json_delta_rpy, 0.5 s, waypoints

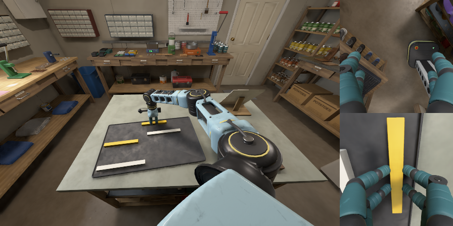R 566 -392 27, 0 0 -100, 78 -63 0, 17, tips 19 -16 130, 19 17 131, -19 17 130, -19 -16 131. L 393 411 303, 0 0 -100, 0 -100 0, 112, tips 19 66 131, 19 -66 131, -19 -66 131, -19 66 131. Base. Head -47 42. Camera 111 -61 613, 50 -55 -67, -73 -68 0

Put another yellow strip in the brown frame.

{"right": {"position": {"x": -13.6, "y": -10.6, "z": 46.3}, "grip": 0.02, "thumb": {"thumb_x": 0.0, "thumb_y": 11.3, "thumb_z": -3.5}, "index": {"index_x": 0.0, "index_y": -18.5, "index_z": -7.7}, "middle": {"middle_x": 0.0, "middle_y": -18.5, "middle_z": -6.7}, "ring": {"ring_x": 0.0, "ring_y": 18.3, "ring_z": -7.5}}, "left": {"position": {"x": -0.1, "y": 0.1, "z": 0.1}, "rotation": {"roll": 0.0, "pitch": -0.1, "yaw": 0.0}}}
